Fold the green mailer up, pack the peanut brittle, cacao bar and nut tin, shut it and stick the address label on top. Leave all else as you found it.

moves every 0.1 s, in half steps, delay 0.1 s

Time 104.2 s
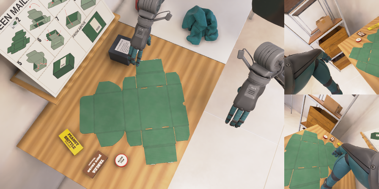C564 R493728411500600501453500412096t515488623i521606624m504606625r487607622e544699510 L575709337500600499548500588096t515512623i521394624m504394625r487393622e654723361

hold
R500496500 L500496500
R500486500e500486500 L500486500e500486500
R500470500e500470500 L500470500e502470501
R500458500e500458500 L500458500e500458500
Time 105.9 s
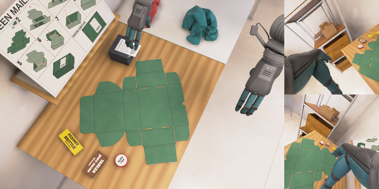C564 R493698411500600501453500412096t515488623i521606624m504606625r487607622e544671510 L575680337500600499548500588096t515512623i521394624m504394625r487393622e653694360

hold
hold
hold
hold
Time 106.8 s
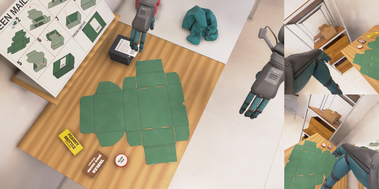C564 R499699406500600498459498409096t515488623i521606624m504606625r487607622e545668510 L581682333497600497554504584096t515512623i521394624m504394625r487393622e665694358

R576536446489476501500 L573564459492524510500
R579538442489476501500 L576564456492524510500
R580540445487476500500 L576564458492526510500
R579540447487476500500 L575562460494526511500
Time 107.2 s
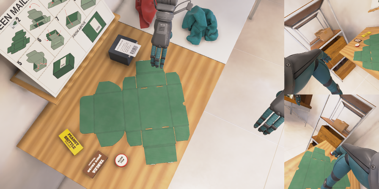C564 R516708393500599489475490404096t515488623i521606624m504606625r487607622e545671508 L597696324489599493568513572096t515512623i521394624m504394625r487393622e694701360

R578538444489476501500 L576562458494524511500
R578538444489478501500 L576564458492524510500
R578538444487478500500 L574566458492524510500
R578540446488476498500 L576564458492526510500
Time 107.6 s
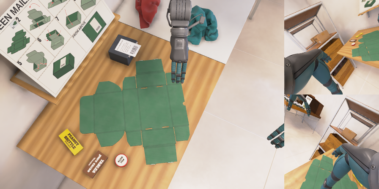C564 R533716381502598481492482402096t515488623i521606624m504606625r487607622e544675502 L612709315480598491580521557096t515512623i521394624m504394625r487393622e721696364

R578538444487476500500 L574562456492526510500
R576538444489478501500 L572562457494524511500
R572534451490480499500 L568558462494522511500
R564530456490480499500 L563552464495520509500
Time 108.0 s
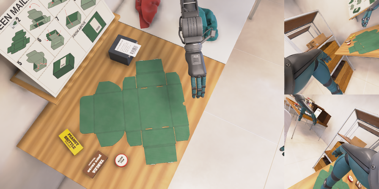C564 R549725368506596474509473404096t515488623i521606624m504606625r487607622e543683493 L627723305472595491587530539096t515512623i521394624m504394625r487393622e741683361

R558530459491480501500 L558548467495518509500e525458481
R558530459491482501500 L556546466495518509500e507494504
R558530461492484499500 L553546469496518507500e488532528
R564532456490482499500 L536532481496514505500e483538530
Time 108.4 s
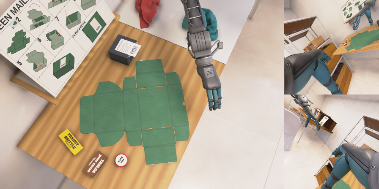C564 R562731359510594469522467408096t515488623i521606624m504606625r487607622e544689484 L640734297465593491590536525096t515512623i521394624m504394625r487393622e748674357

R570534450489478501500 L515514494e490520516
R553526461492484499500 Le499504504
R523510482
R502502501500498500500
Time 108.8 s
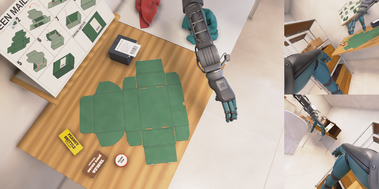C564 R576738349515592464534461414096t515488623i521606624m504606625r487607622e545694474 L645738294462592492590539519096t515512623i521394624m504394625r487393622e746679362

hold
hold
B501500497
B503500491
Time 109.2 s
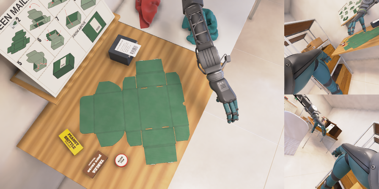C564 R576738349515592464535461415096t515488623i521606624m504606625r487607622e545694473 L645738295462592492590539519096t515512623i521394624m504394625r487393622e746679361

B505500483
B508500475
B511500466
B514501459
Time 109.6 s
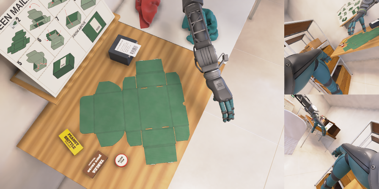C564 R572738350514592463532461414096t515488623i521606624m504606625r487607622e546694476 L639738294462592494591539516096t515512623i521394624m504394625r487393622e742679355

B516502452
L501500498 B519502445
B521502438
L498500499499500502500 B524504433
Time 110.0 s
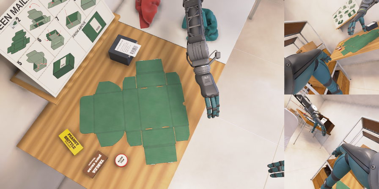C564 R558738355508592462518461410096t515488623i521606624m504606625r487607622e550694483 L616738289461592499592539502096t515512623i521394624m504394625r487393622e727679336

L500498500 B525507429
B527508425
R501500498 B528509421
B529512418
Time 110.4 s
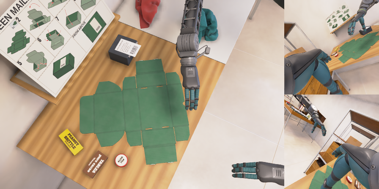C564 R540738363500592461499461408096t515488623i521606624m504606625r487607622e559694490 L583738287462592507590539483096t515512623i521394624m504394625r487393622e702679310

B529515417
B529517416
B527518416
B526519417
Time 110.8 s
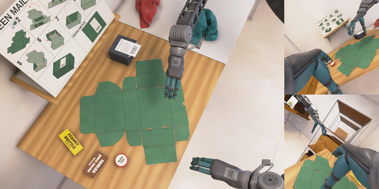C564 R524738375490592462476461411096t515488623i521606624m504606625r487607622e574694493 L547738291464592516583539461096t515512623i521394624m504394625r487393622e668679284

B524520418
L500500500 B522521421
B519521424
B516521428
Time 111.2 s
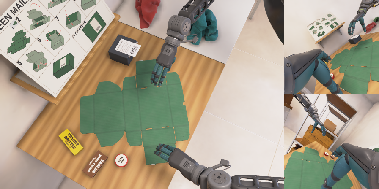C564 R514738389481592466455461419096t515488623i521606624m504606625r487607622e592694492 L516738302470592525571539442096t515512623i521394624m504394625r487393622e631679265

B514520433
B512519438
B510517444
B508515451
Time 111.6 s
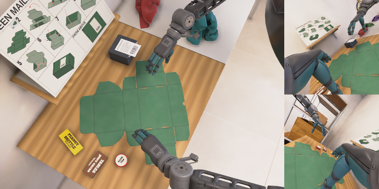C564 R511738401475592470440461430096t515488623i521606624m504606625r487607622e608694486 L495738315475592530558539429096t515512623i521394624m504394625r487393622e601679256

B506513458
B504511465
B503508473
B503505481
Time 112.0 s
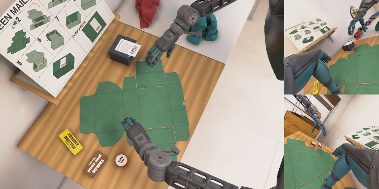C564 R512738408471592474431461439096t515488623i521606624m504606625r487607622e619694480 L485738325479592533548539422096t515512623i521394624m504394625r487393622e582679253

B501503490
hold
hold
hold
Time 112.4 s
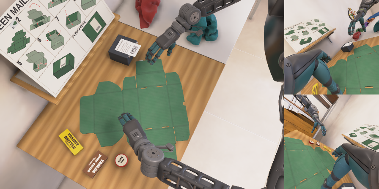C564 R513738410470592475429461441096t515488623i521606624m504606625r487607622e622694478 L482738329481592534545539420096t515512623i521394624m504394625r487393622e577679253

hold
hold
R502538501 L497538501
R501574503500502500500 L492574504
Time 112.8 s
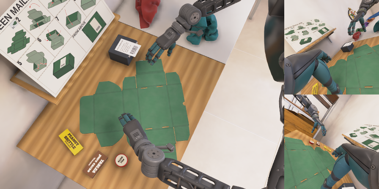C564 R513738411470592475429461441096t515488623i521606624m504606625r487607622e622694478 L482738329480592534545539420096t515512623i521394624m504394625r487393622e577679253

R502590505 L492590506500502500500
R503588503 L490588503
R501586503 L491584501
R501580503500502500500 L495580502
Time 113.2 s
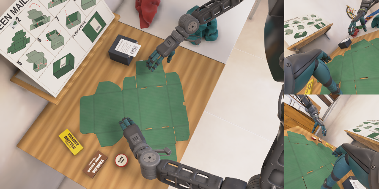C564 R513755411470592475429461442096t515488623i521606624m504606625r487607622e619695478 L480755329481592534545539420096t515512623i521394624m504394625r487393622e576689263

R501568503 L497568501
R500554500 L497554501
R498536499 L497538501
R498524499 L501524503
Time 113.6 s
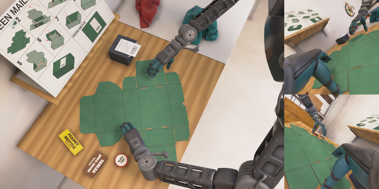C564 R514770411470592475428461443096t515488623i521606624m504606625r487607622e611694480 L480770330481592535545540420096t515512623i521394624m504394625r487393622e574695273

R497512497e491502495 L507510504
R494504494e504512482 L508502507
R494500487e506514481 L510502508
R492500491e501510485 L509502510
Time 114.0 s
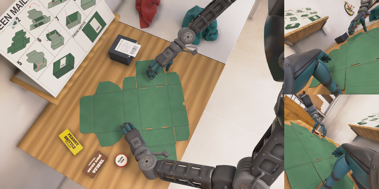C564 R513773410470592475428461443096t515488623i521606624m504606625r487607622e608694480 L480773331481592534545539420096t514512623i521394624m504394625r487393622e574696275

R496500494e499506491
Re499502497 L503502503t502500500
hold
hold
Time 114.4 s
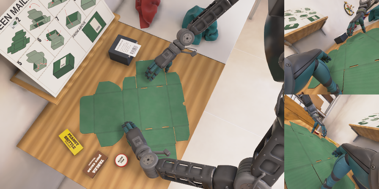C564 R511773409470592475428461443096t515488623i521606624m504606625r487607622e608695478 L481773332481592534545539419096t514513623i521394624m504394625r487393622e575696275

R547500499 L542502502t503499501e530494481
R592500497 L581502504
R613504496 L596504503
R596502499 L580502506
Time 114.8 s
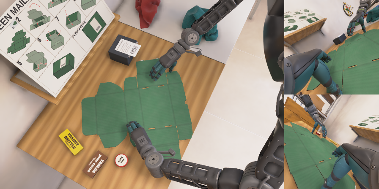C564 R520773409470592475428461442096t514488623i521606624m504606625r487607622e617695478 L489773332481592534544539419096t514512623i521394624m504394625r487393622e581695271

R582502502 L567502508
R582502501 L565502507
R575504502t502500500 L553502512
R554502502 L529502514
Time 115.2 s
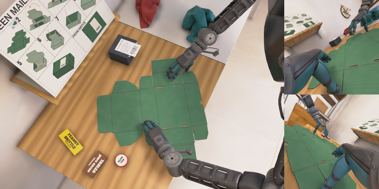C564 R539773409470592476428461442096t514488623i521606624m504606625r487607622e631691480 L505773333481592534545539419096t515511623i521394624m504394625r487393622e593693267

R521502494 L490502509t503501500
R494502479t502498500 L461502495
R475502456 L442502472t502498501e456506504
R471502437t504501501 L440502454t498497501e457504502
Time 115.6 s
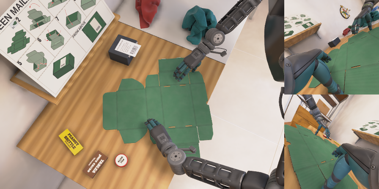C564 R546773408470592476428461442096t513487623i521606624m504606625r487607622e635690479 L507773335481592534545539419096t518515622i521394624m504394625r487393622e593693267

R478502433 L453502446e469504504
R486500447t503504502 L469502456t496498500
R495500473 L484502478502500501500t497498500
Rt502505502
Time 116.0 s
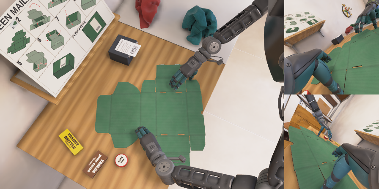C564 R540773396470592476428462442096t516484622i521606624m504606625r487607622e638698464 L495773325481592534545539419096t518512623i521394624m504394625r487393622e586693267

R499500497t501505502 Lt497500500
R499500497t501505502 Lt496500500
Rt501505502
R499500496t501505502
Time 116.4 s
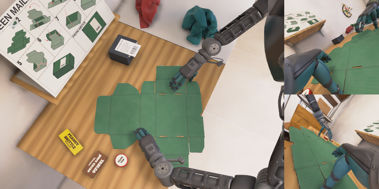C564 R540773395470592476428462442096t516486622i521606624m504606625r487607622e639698462 L495773324482592534545538419096t516512623i521394624m504394625r487393622e586693267

R506500489499504502500t501505502 L496502499502504501500
R514500484499506502500 L495502496502508501500t497500499
R518500479497508501500 L496502494501508503500
R517500482497508501500t501503501 L494502498501508503500
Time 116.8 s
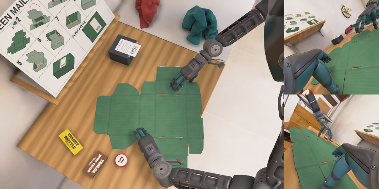C564 R541773393469592477427462444096t515489623i521606624m504606625r487607622e642698458 L494773324483592534543538418096t513512623i521394624m504394625r487393622e585693267

R510500491500506500500 Lt499499500
Lt500497501
Lt501496502
Rt501501501 Lt502496502
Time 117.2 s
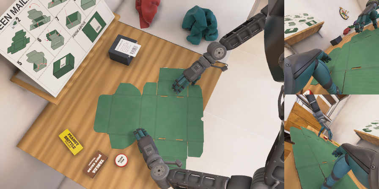C564 R543773391469592478425462446096t515489624i521606624m504606625r487607622e646698453 L494773323483592535540539417096t513512622i521394624m504394625r487393622e583693267

Lt502496501
Rt501500500 Lt502496501
hold
Lt502496501
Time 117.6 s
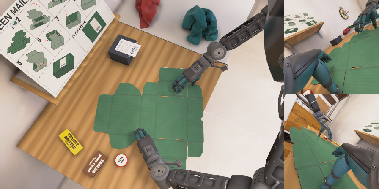C564 R543773391469592478425462447096t515489623i521606624m504606625r487607622e646698453 L494773323483592535540538417096t514511623i521394624m504394625r487393622e583693267

Rt501500500
Lt503497500
Rt501500500
Rt501500500
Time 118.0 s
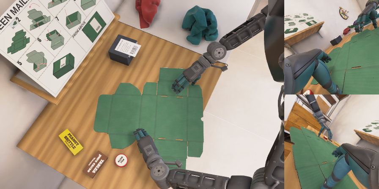C564 R543773391469592478425462446096t515489623i521606624m504606625r487607622e646698453 L494773323483592535539538417096t514510623i521394624m504394625r487393622e583693267

hold
hold
Rt501500500
Lt503499501
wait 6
L501502503
hold
hold
Rt500501500 Lt503499500
hold
hold
Rt500502500
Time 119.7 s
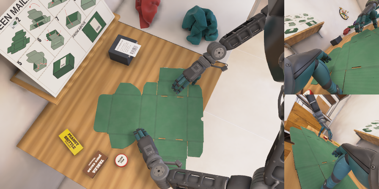C564 R543773391469592478425462447096t515488623i521606624m504606625r487607622e646698453 L494773323483592535539539417096t515509623i521394624m504394625r487393622e583693267

R500502500 Le489490490
Rt501503500 Lt503499501e477478473
Rt501503501 Le470472469
Rt501504501 Le470474471
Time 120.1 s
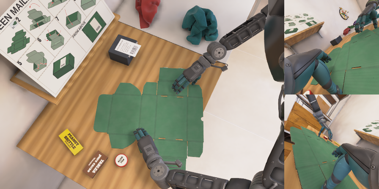C564 R543773391469592478425462446096t515489622i521606624m504606625r487607622e646698453 L494773323483592535539539417096t515509623i521394624m504394625r487393622e581690264

Lt503499500e469474474
Rt502505501 Le469476479
Rt502504501 Le470476483
Le471478486
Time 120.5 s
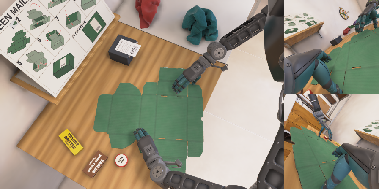C564 R543773391469592478425462446096t515489622i521606624m504606625r487607622e646698453 L494773323483592535539539417096t515509623i521394624m504394625r487393622e574684258

L500502500t504499500
hold
R501500498 Lt503500500
L499502502
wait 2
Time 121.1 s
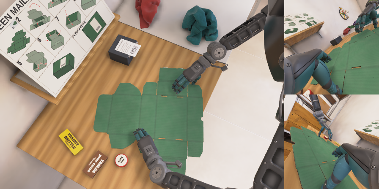C564 R543773391469592478425462446096t515489623i521606624m504606625r487607622e646698453 L494773323483592535539539417096t516509623i521394624m504394625r487393622e570681256

R498470495t503503501 L504474501t501490503i500505501m500506500r500506500
R491442490500496500500 L511446504501496498500t500482502i500512501m500512500r500512500e522472467
R475442479508484496500t501499500 L533444507499484497500t498484501i500514501m500512500r500512500e545468460
R459460471514474490500t498497500 L556462515499472497500t498491499i500512500m500512500r500512500e563470464
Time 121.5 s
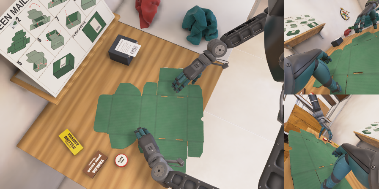C564 R542766390470593478426463444096t517492623i521606624m504606625r487607622e649697450 L496766324483592534542538418079t516497625i521403626m504402625r488402622e572678253

R452478467517470489500t498496500 L573482521497468497500t499493499i500511500m500512500r500512500e570480475
R451490464517470489500e413530494 L578496520498466495500t500490500i500511500m500512500r500512500e575492490
R453496465517468487500e397526509 L581502523498464495500t500489500i500511500m500512500r500512500
R453498465517468487500e390522507 L581502523497464497500i500511500m500512500r500512500
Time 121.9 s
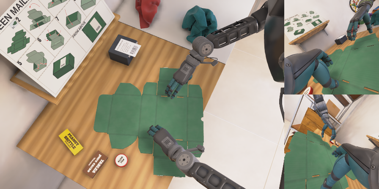C564 R534762383481597483436474428096t516488623i521606624m504606625r487607622e636703445 L509762327479593529559535428057t515488624i521416626m504415625r488414622e586673247

R452500462517468489500e382514512 L579502523497464497500t500495499i500504500m500502500r500506500
R454502461517470489500e371504519 L581504521498464495500t500499500i500504500m500504500r500504500
R452512467517470489500e367492518 L581504523498464495500t501494499i500505499m500503499r500502500
R457528471515472488500e376484504 L581504523495464496500t501483496i500512497m500508498
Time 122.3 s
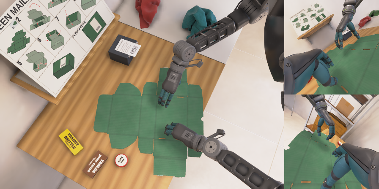C564 R523763375494600493456491411096t515488623i521606624m504606625r487607622e611706449 L529763331475595519580531448040t515479624i521425626m504423625r488425622e605675250

R475550481509482492500e420486492 L581504521495466496500t500497500i500503500m500501500e599506557
R490566492 L580504521496466494500t499505501i500497501m500500501e596500565
R501562498 L581504523498464495500e599496574
R500546500500500500500 L581506523497464497500
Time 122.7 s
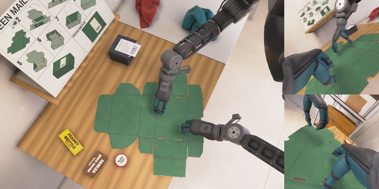C564 R518774372500600498466498406096t515488623i521606624m504606625r487607622e593704448 L546764335475596510592527470033t515475624i521429625m504427625r488426622e627676261

R499534502 L569520519497468503500
R500524500 L556540515499474508500
R502518501 L534558512501486515500
L511560504500496519500
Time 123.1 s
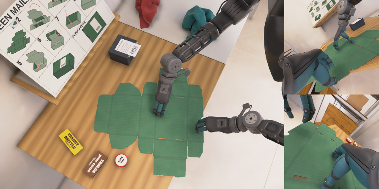C564 R517779372499600497466497406096t515487623i521606624m505605625r487607622e592704446 L560770338470595503595530491037t515479624i521427626m504427625r488426622e644675278

Rm499502501 L498538499500500513500
Rm498503501 L498512499501500504500
Rt499502501 L501500498
Rt499503501m498504501
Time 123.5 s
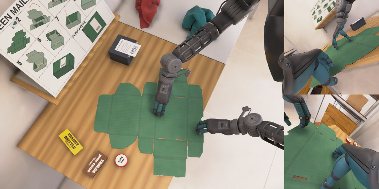C564 R517779372499600497466496406096t516486622i521606624m505604625r487607622e592704446 L560776339463593503592537491037t515479624i521427626m504427625r488426622e640680280

Rm497504501 L501500498
Rm497505501
Rt499504501m497505501 Le487502487
Rm497505501 Le472506471
Rm497505501 Le462510462
Rm497506500 Le462510464
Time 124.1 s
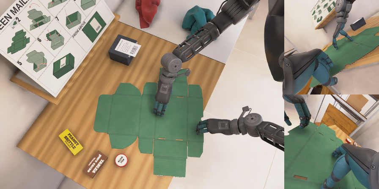C564 R517779372499600497466496406096t515487623i521606624m505605625r487607622e592704446 L560776339463593503592537491037t515479624i521427626m504427625r488426622e637681277

Rt499504501
hold
hold
L501500498
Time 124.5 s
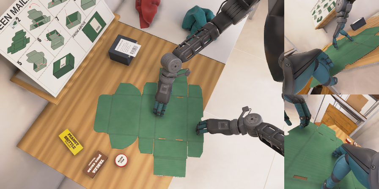C564 R517779372499600497466496406096t515487622i521606624m504607625r487607622e592704446 L560776339463593503592537491037t515479624i521427626m504427625r488426622e632682273

hold
Rt499505501
hold
L499508497500500513500
L497518497501500528500
Rm498503501 L490518499503500535500
Rt499506502m498502501 L485512499504500533500
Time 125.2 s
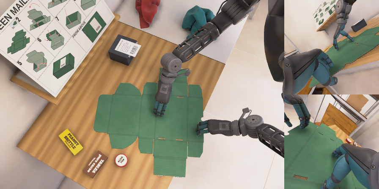C564 R517779372499600497466497406096t515487622i521606624m504608625r487607622e592704446 L559778338454589504588546492037t515479624i521427626m504427625r488426622e630685274

L485502499502500530500
Rt499507502 L485494499502500526500
Rm498502500 L487486500502500520500
Rt499508501 L492480499501500515500
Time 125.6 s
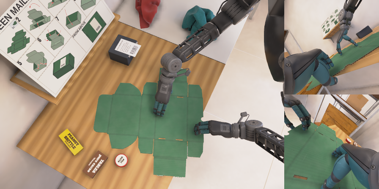C564 R517779372499600497466496406096t515487623i521606624m504607626r487607622e592704446 L555778339435576506576565493037t515479624i521427626m504427625r488426622e625690278

Rt499507501m499501500 L499472497501500515500
Rt499506501 L499468497500500519500t501498500
Rt498505501m499499501 L492462499502500520500
Rt498504500 L483456501502500518500t502496500
